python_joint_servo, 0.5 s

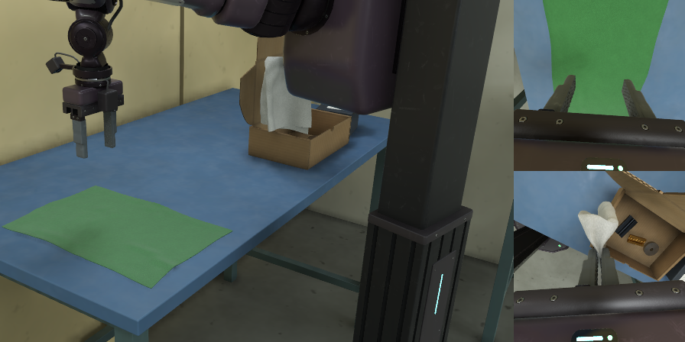R joints 134 47 -125 123 -74 23 112, 403 -199 269, 0 0 -100, 75 -66 0, 5. L joints 115 70 -125 116 -77 3 -30, 402 327 162, 0 0 -100, 26 -96 0, 64. Torso joints 771. Base. Camera -576 897 560, 65 -67 -37, -70 -71 5
right.servo_j([2.333, 0.820, -2.173, 2.154, -1.286, 0.405, 1.954])
right.gripper.move(0.005)
left.servo_j([2.015, 1.218, -2.180, 2.032, -1.336, 0.050, -0.531])
left.gripper.move(0.064)
torso.move(0.771)
base.move(0.000, 0.000, 0.000)

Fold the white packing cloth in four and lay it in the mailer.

right.servo_j([2.290, 1.010, -2.311, 1.943, -1.342, 0.292, 1.867])
right.gripper.move(0.006)
left.servo_j([2.016, 1.217, -2.180, 2.033, -1.337, 0.050, -0.530])
